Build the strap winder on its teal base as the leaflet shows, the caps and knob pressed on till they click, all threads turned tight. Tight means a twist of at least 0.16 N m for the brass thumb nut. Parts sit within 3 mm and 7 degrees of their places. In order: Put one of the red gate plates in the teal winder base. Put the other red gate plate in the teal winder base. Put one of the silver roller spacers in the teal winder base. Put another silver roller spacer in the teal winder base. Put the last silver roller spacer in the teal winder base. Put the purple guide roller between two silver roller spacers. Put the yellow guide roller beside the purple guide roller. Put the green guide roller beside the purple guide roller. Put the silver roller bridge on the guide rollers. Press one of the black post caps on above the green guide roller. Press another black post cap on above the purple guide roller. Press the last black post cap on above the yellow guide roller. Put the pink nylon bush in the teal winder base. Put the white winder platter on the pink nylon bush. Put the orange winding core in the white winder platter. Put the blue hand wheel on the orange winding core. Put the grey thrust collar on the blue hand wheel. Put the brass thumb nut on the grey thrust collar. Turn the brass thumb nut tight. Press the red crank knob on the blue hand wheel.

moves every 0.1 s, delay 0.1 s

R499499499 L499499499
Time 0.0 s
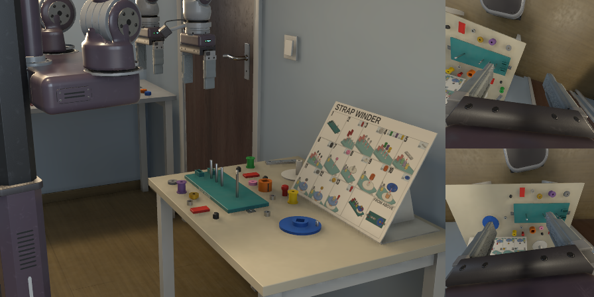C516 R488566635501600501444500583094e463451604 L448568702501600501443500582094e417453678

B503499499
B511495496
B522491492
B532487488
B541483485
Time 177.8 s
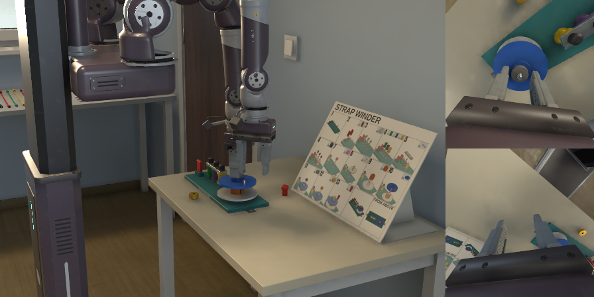C516 R522615599500600500406500535051e511488598 L514633657501600500534500594041e499508659

R476510537 L484472521
R471512546500501500500 L474474533
R467513551 L466480542
R466514553 L463485546
R467514554 L462489547
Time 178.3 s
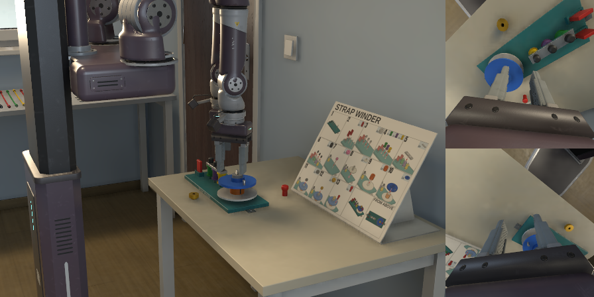C516 R508621621500600499407500536051e503494615 L502622673501600499534500594041e497496670

R467514554501501500500 L461490548
R468514554 L461490548
R468517554 L461490547
R469521552501501501500 L462491546
R474526543 L466492541
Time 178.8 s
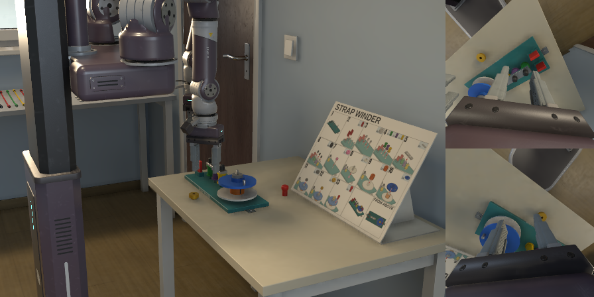C516 R490631650501600499407501537051e487503641 L481616699501600499534500594041e488490699

R480530533 L471492535
R489526520 L480494524
R495519509 L488496514
R499510503 L494498506
L498499501500500500500
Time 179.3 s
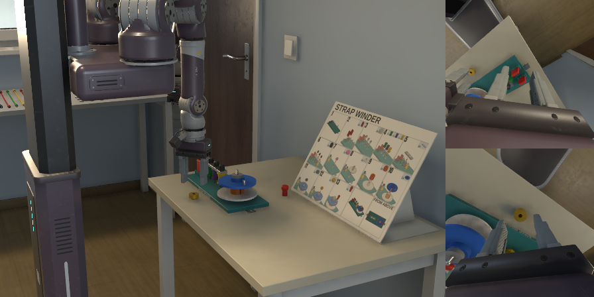C516 R483645663500600499408500538051e480517655 L470613714501600500534500594041e475487718

L499499500
hold
R500500500
R499504499500496500500
R498509499500493500500
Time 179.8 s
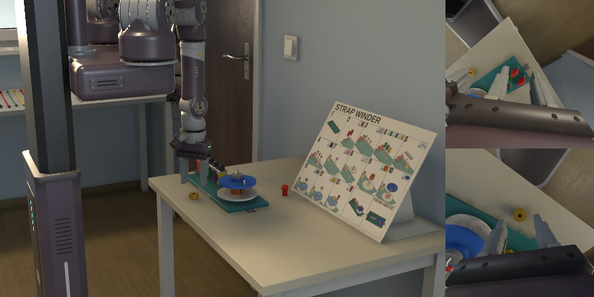C516 R483646663500600500407500536051e480519654 L469613714501600499534500594041e474487719

R498517499501495500500
R499521500501498500500
R499517499
R500511499500500500460
R500505500500500499460
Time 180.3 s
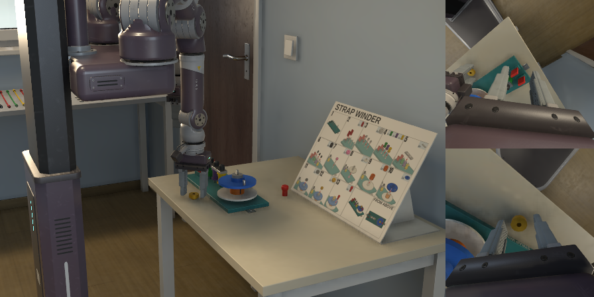C516 R482654663500600500405500531050e479527654 L469613714501600499534500594041e474487719

R499501499500500500464
hold
R500498499
R500493499
R500485499
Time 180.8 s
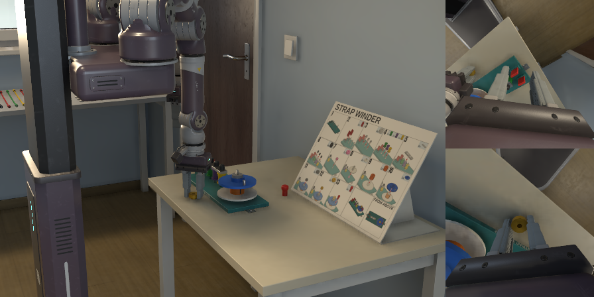C516 R482654663500600500405500531029e479528654 L469613714501600499534500594041e474487719

R504474498
R511465496
R524461494500501499500
R535460491500502499500
R543464490500502500500
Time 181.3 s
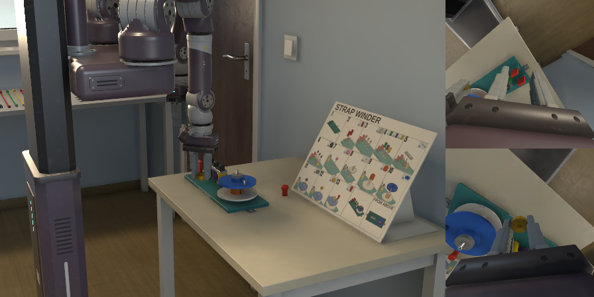C516 R490638662500600501405500532029e484513653 L469613714501600499534500594041e474487719

R546470489500502500500
R542480489
R536489490499501499500
R523499492
R511508495
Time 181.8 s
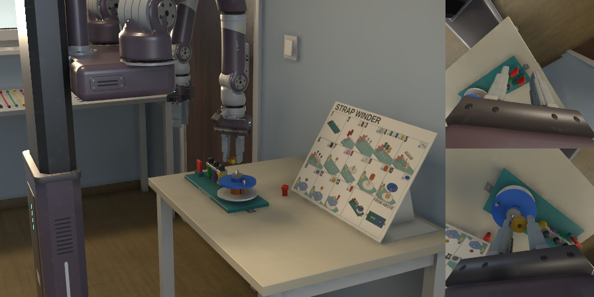C516 R513626658500600501406500534029e505499649 L470613714501600499534500594041e474487719

R503508497500501499500
hold
hold
hold
hold
hold
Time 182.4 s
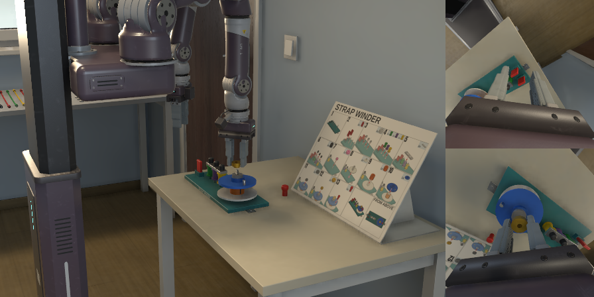C516 R514629657501600500406501535029e507502649 L469613714501600499534500594041e474487719

R500499498
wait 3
R500500499
R500502500
R500503500500500501500
R500503500
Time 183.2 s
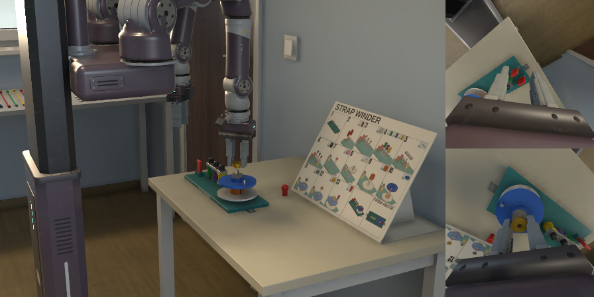C516 R514629657501600500406500535029e508502649 L469613714501600499534500594041e474487719

R500502499
R500502499
R500503499
R499504499
R500503499
